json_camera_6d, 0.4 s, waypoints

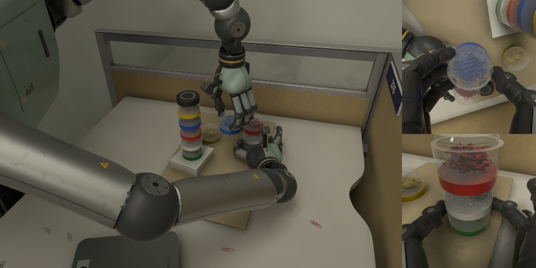R 152 20 932, -10 -41 91, 99 -16 4, 51, tips 0 -36 144, 23 78 145, 0 33 147, -23 77 145. L 77 -43 818, 5 81 59, -65 -42 63, 53, tips 0 37 145, 23 -26 147, 0 -34 147, -23 -24 146. Base. Camera 609, -5 -81 -59
{"right": {"position": [0.152, 0.020, 0.932], "rotation": [-0.133, -0.897, -0.422, 0.986, -0.163, 0.036], "gripper": 0.051, "thumb": [0.000, -0.036, 0.144], "index": [0.023, 0.078, 0.145], "middle": [0.000, 0.033, 0.147], "ring": [-0.023, 0.077, 0.145]}, "left": {"position": [0.077, -0.043, 0.818], "rotation": [-0.760, 0.410, -0.505, -0.649, -0.423, 0.633], "gripper": 0.053, "thumb": [0.000, 0.037, 0.145], "index": [0.023, -0.026, 0.147], "middle": [0.000, -0.034, 0.147], "ring": [-0.023, -0.024, 0.146]}, "base": [0.000, 0.000, 0.000]}

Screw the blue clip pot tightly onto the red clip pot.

{"right": {"position": [0.152, 0.020, 0.933], "rotation": [-0.150, -0.894, -0.423, 0.984, -0.177, 0.024], "gripper": 0.036, "thumb": [0.000, -0.006, 0.135], "index": [0.023, 0.078, 0.145], "middle": [0.000, -0.013, 0.127], "ring": [-0.023, 0.078, 0.145]}, "left": {"position": [0.134, -0.094, 0.850], "rotation": [-0.004, 0.585, -0.811, -0.999, 0.038, 0.033], "gripper": 0.038, "thumb": [0.000, 0.024, 0.143], "index": [0.023, -0.017, 0.145], "middle": [0.000, -0.027, 0.146], "ring": [-0.023, -0.017, 0.145]}, "base": [0.000, 0.000, 0.000]}
